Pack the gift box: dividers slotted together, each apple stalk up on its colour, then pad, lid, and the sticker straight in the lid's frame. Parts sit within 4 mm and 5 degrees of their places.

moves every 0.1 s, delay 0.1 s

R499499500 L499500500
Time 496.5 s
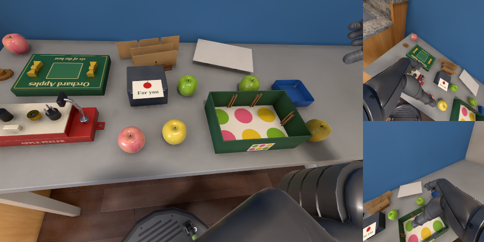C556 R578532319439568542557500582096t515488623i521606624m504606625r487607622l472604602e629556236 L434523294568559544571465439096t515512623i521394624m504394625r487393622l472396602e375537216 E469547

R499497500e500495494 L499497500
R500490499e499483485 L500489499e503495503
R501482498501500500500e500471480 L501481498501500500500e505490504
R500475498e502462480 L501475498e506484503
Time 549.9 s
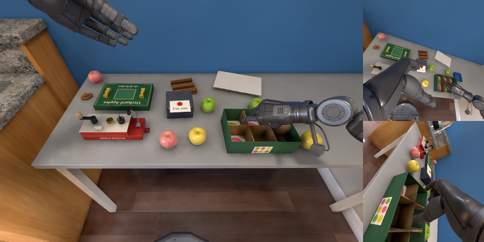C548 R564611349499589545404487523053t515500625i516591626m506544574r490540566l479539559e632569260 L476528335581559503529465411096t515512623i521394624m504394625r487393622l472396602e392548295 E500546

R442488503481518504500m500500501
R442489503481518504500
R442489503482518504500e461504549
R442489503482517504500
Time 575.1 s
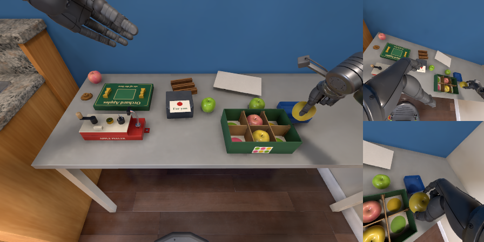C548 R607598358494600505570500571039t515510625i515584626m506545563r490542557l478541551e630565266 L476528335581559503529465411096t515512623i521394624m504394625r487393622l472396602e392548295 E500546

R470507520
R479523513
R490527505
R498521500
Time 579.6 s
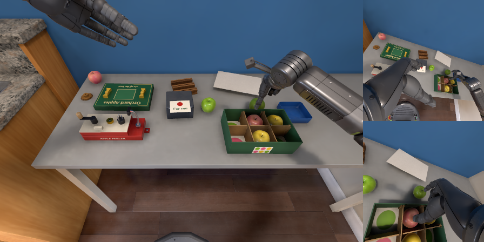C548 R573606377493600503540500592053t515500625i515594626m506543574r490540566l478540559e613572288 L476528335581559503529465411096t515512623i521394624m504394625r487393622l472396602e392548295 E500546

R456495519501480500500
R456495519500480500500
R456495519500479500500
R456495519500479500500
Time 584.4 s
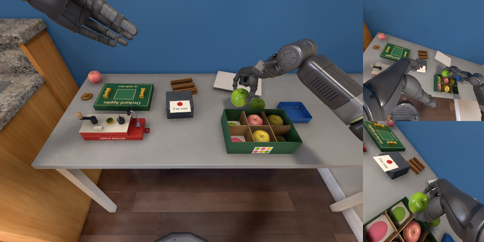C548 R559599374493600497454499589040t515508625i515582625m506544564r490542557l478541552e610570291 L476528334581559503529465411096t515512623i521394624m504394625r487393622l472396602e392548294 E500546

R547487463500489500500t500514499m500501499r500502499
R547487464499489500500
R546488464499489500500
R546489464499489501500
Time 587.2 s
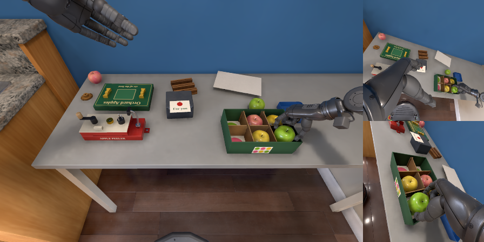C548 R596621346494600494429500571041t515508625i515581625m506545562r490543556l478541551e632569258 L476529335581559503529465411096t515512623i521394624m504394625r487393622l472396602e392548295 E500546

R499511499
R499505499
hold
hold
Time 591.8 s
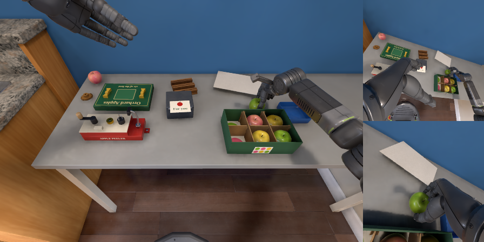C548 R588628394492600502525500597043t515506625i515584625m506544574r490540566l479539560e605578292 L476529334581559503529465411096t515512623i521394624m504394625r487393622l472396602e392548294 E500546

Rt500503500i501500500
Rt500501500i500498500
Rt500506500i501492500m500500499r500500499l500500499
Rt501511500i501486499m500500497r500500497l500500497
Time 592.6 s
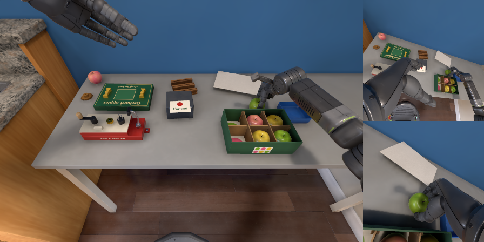C548 R588626394492600502525500597039t515508625i515580625m506544571r490540562l479539557e605577292 L476529334581559503529465411096t515512623i521394624m504394625r487393622l472396602e392548294 E500546

R492452492500492500500m500500497r500500497
R484453485500485500500m500500497r500501497l500500498
R475462479500478500500
R469472475500473500500m500500497r500501498l500500498e513491492
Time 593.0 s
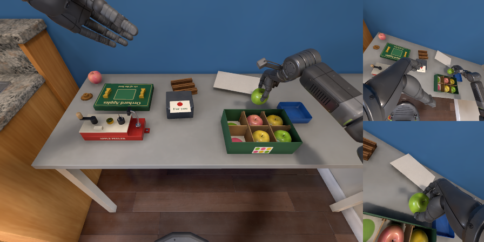C548 R583609390492600501511500599039t515508625i515580625m506544567r490541559l479540553e609572291 L476529334581559503529465411096t515512623i521394624m504394625r487393622l472396602e392548294 E500546

R467475473500471500500
R466477472500469500500m500500497r499501498l500501499
R466476472500469500500
R466477472500470501500
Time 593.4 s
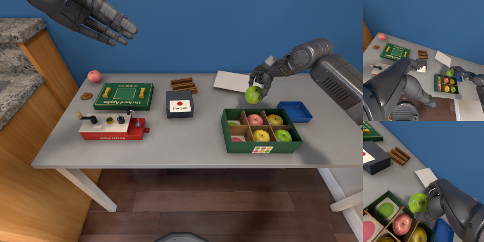C548 R570599379493600498471500596039t515508625i515580625m506544564r490542557l479540552e614569288 L476528334581559503529465411096t515512623i521394624m504394625r487393622l472396602e392548294 E500546

R466477472499470501500m500501499r500502499l500501499
R470490475499473500500
R475511480500478500500
R484529486500485501500
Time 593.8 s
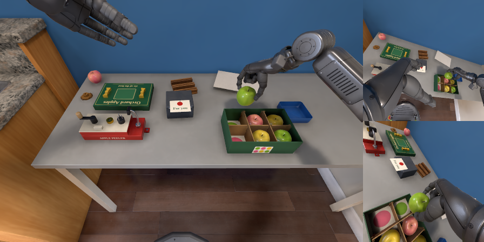C548 R558594369495600495436500577039t515508625i515580625m506545562r490543556l478541551e613567289 L476528334581559503529465411096t515512623i521394624m504394625r487393622l472396602e392548295 E500546

R492533493
R498524498499498500500
R500511499
R500501499500500500500
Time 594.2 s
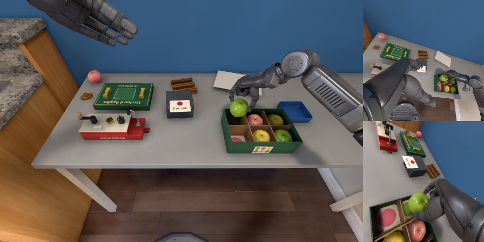C548 R555605367495600494429500571039t515508625i515580625m506545562r490543556l478541551e613573287 L476528334581559503529465411096t515512623i521394624m504394625r487393622l472396602e392548295 E500546

hold
hold
R500511499
R500525499e500507496
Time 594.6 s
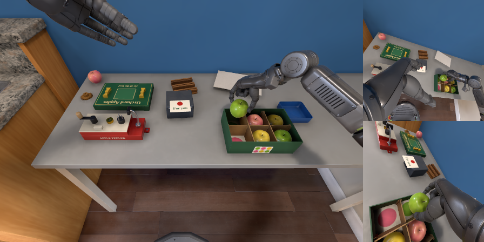C548 R555605367494600494429500571039t515508625i515580625m506545562r490543556l478541551e613573287 L476528334581559503529465411096t515512623i521394624m504394625r487393622l472396602e392548295 E500546

R500535499
R500534500
R499530499
R499522499
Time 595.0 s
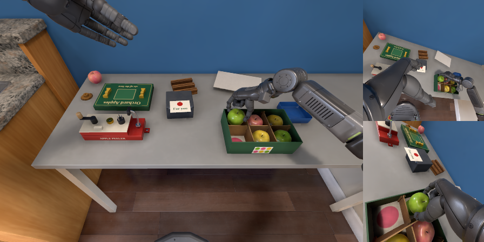C548 R555620367494600494429500571039t515508625i515580625m506545562r490543556l478541551e612578286 L476528334581559503529465411096t515512623i521394624m504394625r487393622l472396602e392548295 E500546

R500515499
R500510499
R500505499
hold
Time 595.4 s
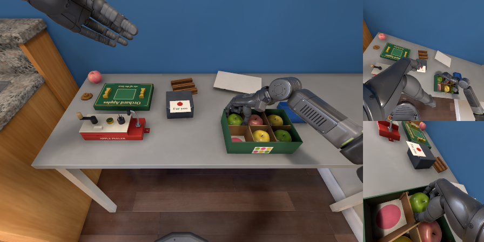C548 R555626367494600494429500571039t515508625i515580625m506545562r490543556l478541551e611581285 L476528334581559503529465411096t515512623i521394624m504394625r487393622l472396602e392548295 E500546

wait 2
Rt501508500i501493500
Rt500499500i500499500
R500497499i500501500
R500495499
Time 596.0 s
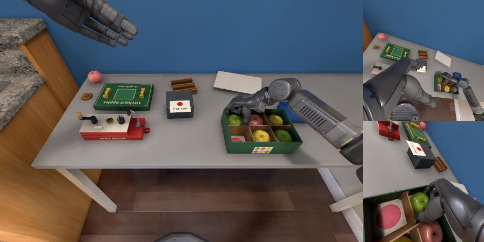C548 R555626367494600494429500571040t515508625i515581626m506545562r490543556l478541551e611581285 L476528334581559503529465411096t515512623i521394624m504394625r487393622l472396602e392548295 E500546

R500487499
R500477499
R500467499t500502500i500502500m500499505r500499502l500499501
R500463499t500503500m500498507r500498506l501498505
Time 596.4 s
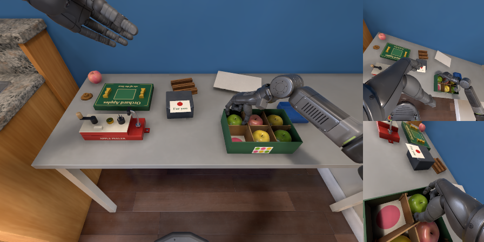C548 R555622367494600494429500571041t515507625i515582625m506545562r490543556l478541551e612580285 L476528334581559503529465411096t515512623i521394624m504394625r487393622l472396602e392548295 E500546

R500467499i500502500m500499509r500498504l500499504
R500473499m500500506r500498507l500500505
R500484499m500501505l500499504
Rr500499505l501499504
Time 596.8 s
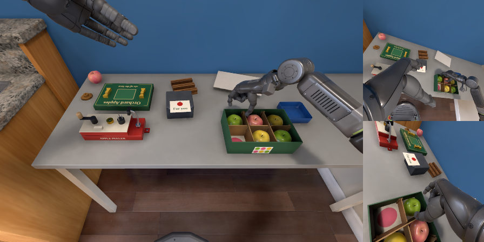C548 R555609367494600495429500571039t515509625i515584625m506543571r490541561l478540555e613575287 L476528335581559503529465411096t515512623i521394624m504394625r487393622l472396602e392548295 E500546

Rm500500502r500500502
hold
hold
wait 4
B503500500
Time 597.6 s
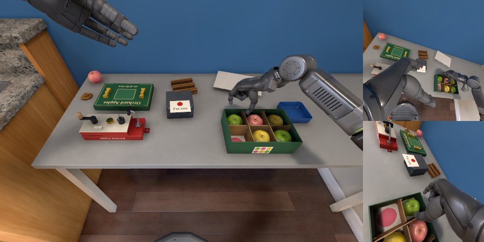C548 R555608367494600494429500571039t515510625i515584625m506544574r490540566l479539559e613574287 L476528334581559503529465411096t515512623i521394624m504394625r487393622l472396602e392548295 E500546

B510502500
B521503500
B532505500
B541506500
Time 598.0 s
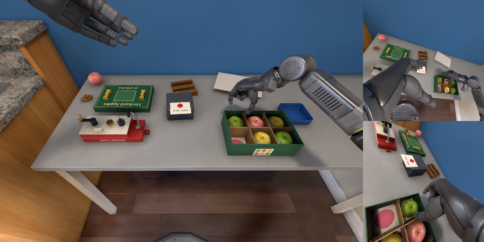C548 R555607367494600495429500571039t515510625i515584625m506544574r490540566l479539559e612575289 L476528335581559504529466411096t515512623i521394624m504394625r487393622l472396602e392548297 E500546

B548508500
B554508500
B556509500
B555509500
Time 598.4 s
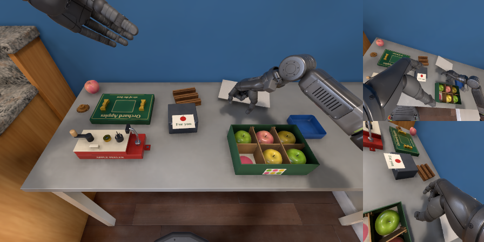C548 R555608367494600495429500571039t515510625i515584625m506544574r490540566l479539559e613575288 L476528335581559503529465411096t515512623i521394624m504394625r487393622l472396602e392548295 E500546

B554508500
B549507500
B543507500
B534505500
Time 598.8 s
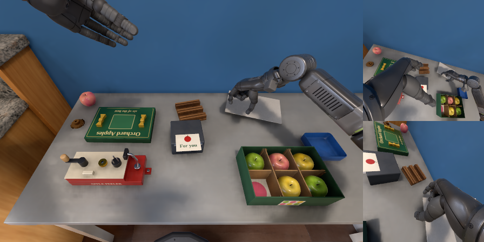C548 R555608366494600494429500571039t515510625i515584625m506544574r490540566l479539559e613574286 L476529334581559503529465411096t515512623i521394624m504394625r487393622l472396602e392548294 E500546

B524504500
B513502500
hold
hold
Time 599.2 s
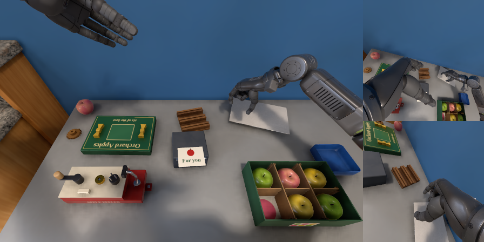C549 R555608365495600494429500571039t515510625i515584625m506544574r490540566l479539559e613574285 L476529333581559503529465411096t515512623i521394624m504394625r487393622l472396602e392548293 E500546

hold
hold
hold
hold
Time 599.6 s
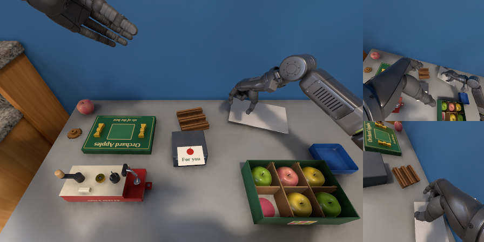C548 R555608367494600495429500571039t515510625i515584625m506544574r490540566l479539559e613575288 L476528334581559503529465411096t515512623i521394624m504394625r487393622l472396602e392548295 E500546

hold
hold
hold
hold
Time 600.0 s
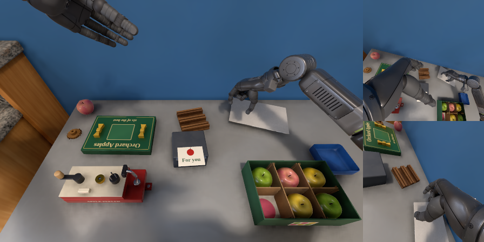C548 R555608367494600494429500571039t515510625i515584625m506544574r490540566l479539559e613574287 L476528334581559503529465411096t515512623i521394624m504394625r487393622l472396602e392548294 E500546

hold
hold
Li498500500m500512501r500507501l500501501
Li496500500m500543488r500533498l502518507
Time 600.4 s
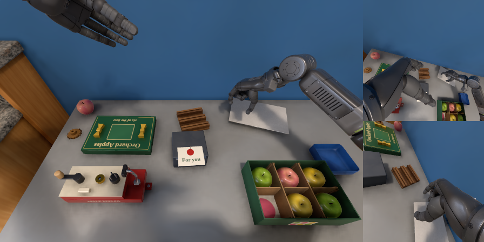C548 R555608367494600494429500571039t515510625i515584625m506544574r490540566l479539559e613575287 L476528335581559503529465411096t515512623i521394624m504394625r487393622l472396602e392548295 E500546

Li495500500m501559464r502561474l505549500
Lm502544454r502555453l507563474
Li498500500m502520465r504531452l505544454
Lr502506471
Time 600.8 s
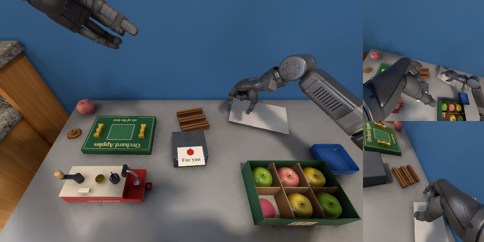C548 R555608367494600494429500571039t515510625i515584625m506544574r490540566l479539559e613574287 L476528334581559503529465411073t515512623i516395624m505452593r488453598l475445602e392548295 E500546

Lm500502493r500501488l501501482
Lm500501495r500500494l501500493
R502496499502501501500 L496502501500500501500t500495501i500505501l501500496
R507492500505504502500 L487510507501501504500t500490501i500510501l500499497
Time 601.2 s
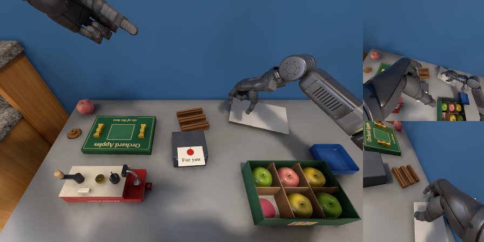C548 R555608367494600494429500571039t515510625i515584625m506544574r490540566l479539559e613574287 L476528335581559503529465411072t515512623i516395624m506456576r490460568l479462563e392548295 E500546

R514487502510508503500 L477518514501502507500t500492501
R521481503515512505500 L468525520501502509500t500494500i500506500
R527475504519514507500 L463530523501502510500t500496501i500504501
R531472504521516508500 L462532525501502511500t500497500i500501500
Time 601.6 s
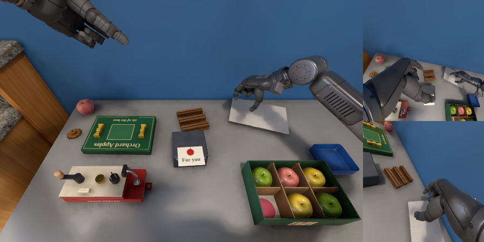C548 R560603368490599508437488576039t515510625i515584625m506544574r490540566l479539559e618574281 L468535340576565502530468410057t515503624i516405625m506457574r490460566l479461560e388552291 E500546

R532471505522517509500 L462532525502502512500
R532471505523517509500 L462531525502502512500
R532472505523517509500 L462532524501502511500i499500500
R531472505523517508500 L462532524501502511500
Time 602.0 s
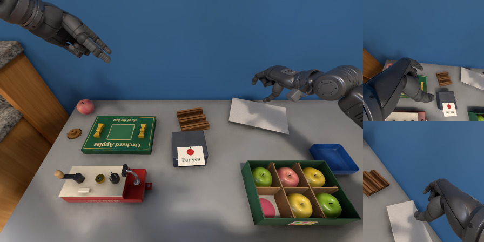C548 R573592372484590540459457580039t515510625i515584625m506544574r490540566l479539559e628573266 L452549350564577501531475408053t515500624i516406625m506457574r490460566l479461560e383557286 E500546

R529473505522517508500 L461532525502502511500
R526475505521516508500 L462531525502502512500
R522479505518513507500 L462532525502502512500
R517485504513510505500 L462532525502502511500
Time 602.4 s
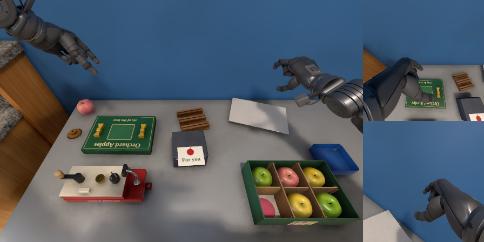C548 R585580376487572569483430570039t515510625i515584625m506544574r490540566l479539559e630578257 L436563361552586500532481407053t515500624i515406625m506457574r490460566l479461560e381560283 E500546

R512490502508507503500 L462532525502502511500
L462531524502502512500
L463532524501503512500e502503501
L463532524501503512500e503503503
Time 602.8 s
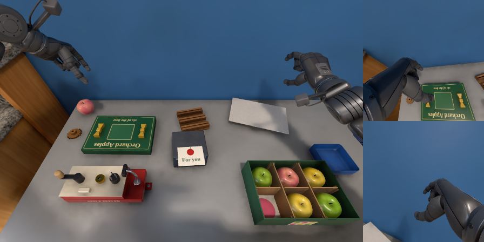C548 R590576377491561578493421561039t515510625i515584625m506544574r490540566l479539559e626587255 L420576371537593500531488406053t515500624i515406625m506457574r490460566l479461560e381563282 E500546

L462532525502502511500e505504505
L463532525502502511500
L464532524502502511500
L465536523502502511500
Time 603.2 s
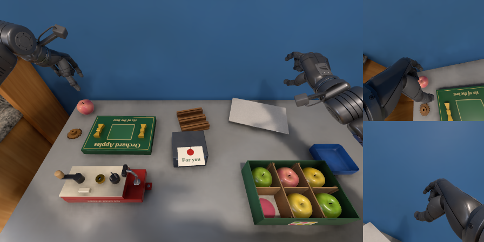C548 R590576377491562578493421561039t515510625i515584625m506544574r490540566l479539559e626587255 L404590382523597500528494404053t515500624i515406625m506457574r490460566l479461560e383564284 E500546

R501499499 L470540520502502510500
L478546515502501507500
L487546509502501505500
L494539503
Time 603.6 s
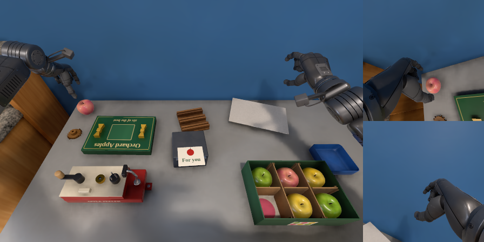C548 R590576377491562578493421561039t515510625i515584625m506544574r490540566l479539559e626587255 L391607390510600501526499403053t515500624i515406625m506457574r490460566l479461560e388568288 E500546

L498526500
L500512499
hold
hold
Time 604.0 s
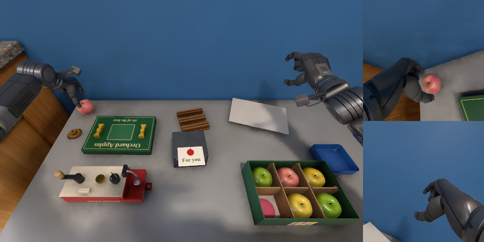C548 R590576377491562578493421561039t515510625i515584625m506544574r490540566l479539559e626587255 L389619391508600502526500403053t515500624i515406625m506457574r490460566l479461560e389573288 E500546

hold
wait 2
L501497498
hold
hold
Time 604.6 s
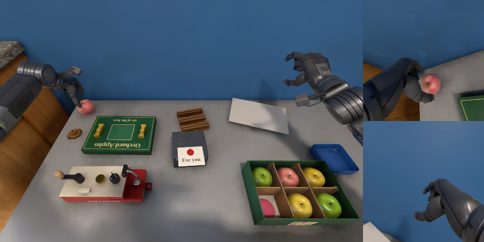C548 R590576377491562578493421561039t515510625i515584625m506544574r490540566l479539559e626587255 L390619391508600502526500403053t515500624i515406625m506457574r490460566l479461560e389573287 E500546

hold
L499509500t499497500i500503500
L499518500500499500500t499495500i500506500
L499523500499499500500t500495500
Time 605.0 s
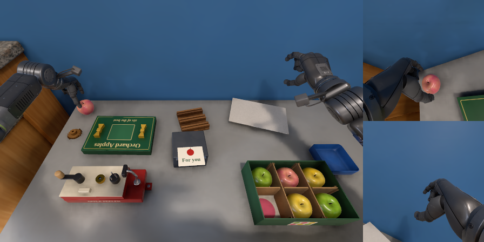C548 R590576377491562578493421561039t515510625i515584625m506544574r490540566l479539559e626587255 L390620391508600502526500403052t515499624i515407625m506457574r490460566l479461560e389574288 E500546

L499520500t500495500i500506500
L499512499t500495500i500506500
Lt500495500i500506500
Lt500496500i500501500
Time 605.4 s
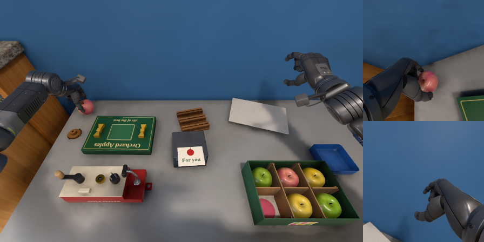C548 R590576377491562578493421561039t515510625i515584625m506544574r490540566l479539559e626587255 L389628391508600501527499404042t515493624i515415625m506457574r490460566l479461560e391577288 E500546

Li501504500
Lt501491500i501509500m500500498r500500498l500500498
Lt501486499i501516499m500500497r500500497l501500497
Lt501485499m500500497
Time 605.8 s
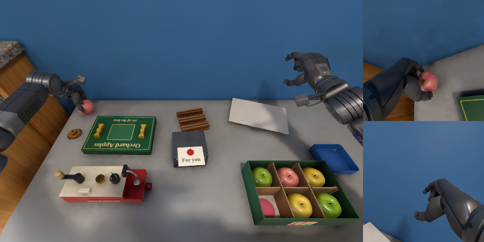C548 R590576377491562578493421561039t515510625i515584625m506544574r490540566l479539559e626587255 L389628391508600502527500404040t515492624i515417625m506457573r490460565l478461559e391577288 E500546

L500491499t501484499i501515499m500500497r500500497l501499497e497494500
L500478499t501484499m500500497r500500497e494489500
L500466500m500500497l500500498
L500463499m500500497r500500497l500500498
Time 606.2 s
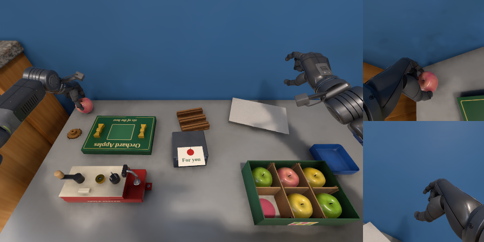C548 R590576377491562578493421561039t515510625i515584625m506544574r490540566l479539559e626587255 L389623391507600502527499404039t515491624i515418626m506457569r490460561l479460555e390574288 E500546

L500472499
L500485499m500500497r500499497l500499498
hold
Lm500500497r500499498l500499498
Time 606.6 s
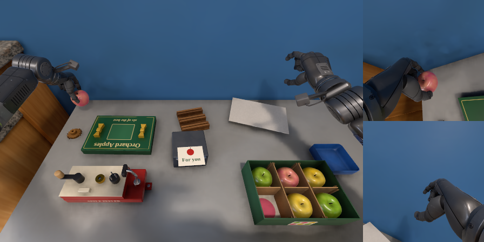C548 R590576377491562578493421561039t515510625i515584625m506544574r490540566l479539559e626587255 L389614391508600502527499404039t515491624i515418626m506457566r490459558l478460553e389571288 E500546

hold
L500498499 B500499500
Lm500498499r499499499l500499499 B498492500
B495479500
B491465499
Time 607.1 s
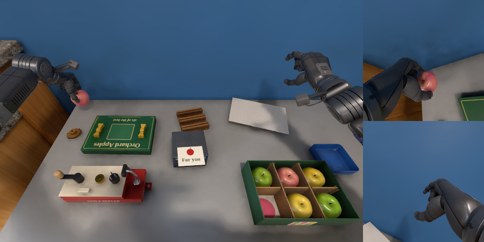C548 R590575377492562578493421561039t515510625i515584625m506544574r490540566l479539559e628587255 L390614391508600501527499404039t515491624i515418626m506456563r490459557l478459552e390571288 E500546

B488454499
B486447499
B486446499
B487450499
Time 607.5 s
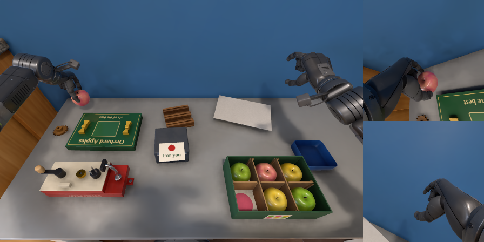C548 R591576377492562578493421561039t515510625i515584625m506544574r490540566l479539559e627587254 L390614391507600502526500404040t515491624i515418626m506455563r490458556l478458551e389570288 E500546

B490458500
B492469500
B496484500
hold
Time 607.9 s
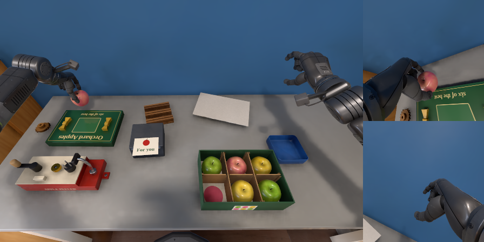C548 R590576377491562578494421561039t515510625i515584625m506544574r490540566l479539559e626587255 L389614391507600502527500404040t515491624i515418626m506455563r490458556l478458551e389571288 E500546

hold
hold
hold
hold
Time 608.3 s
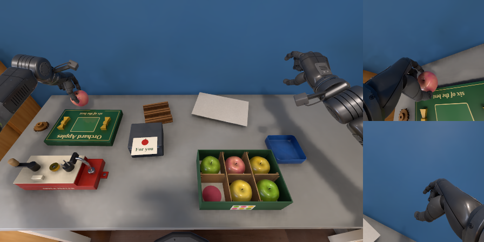C548 R590575377491562578493421561039t515510625i515584625m506544574r490540566l479539559e627587255 L389615391508600501527499404040t515491624i515418626m506455563r490458556l478458551e390571288 E500546

hold
hold
hold
hold
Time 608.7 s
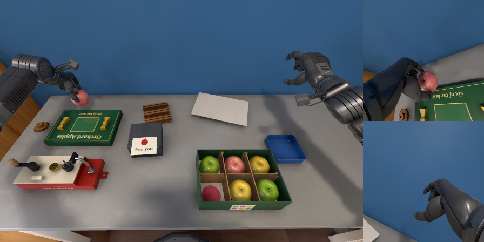C548 R590576377491562578493421561039t515510625i515584625m506544574r490540566l479539559e626587255 L389614391507600502527500404040t515491624i515418626m506455563r490458556l478458551e388571288 E500546

hold
hold
L511496491500502500500
L523494482500505500500
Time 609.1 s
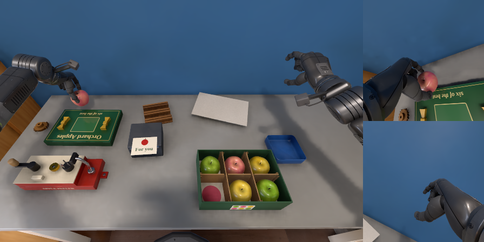C548 R590576377491562578493421561039t515510625i515584625m506544574r490540566l479539559e626587255 L389614391508600502527499404040t515491624i515418626m506455563r490458556l478458551e389571288 E500546

L536492474500508500500
L543491469500510500500
L547490467500511500500
L548490465500511499500
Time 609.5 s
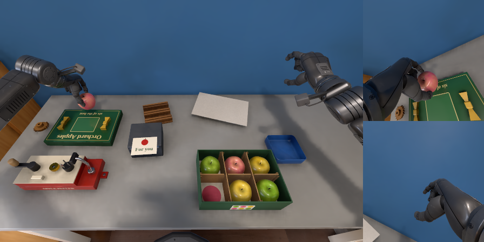C548 R590575377491562578493421561039t515510625i515584625m506544574r490540566l479539559e626587255 L402612382507600501517500402040t515491624i515418626m506455563r490458556l478458551e383572281 E500546

L548489465500511499500
L547489466500511499500e493497492
L547490466499510500500e496497496
L548490466499510500500e498498498
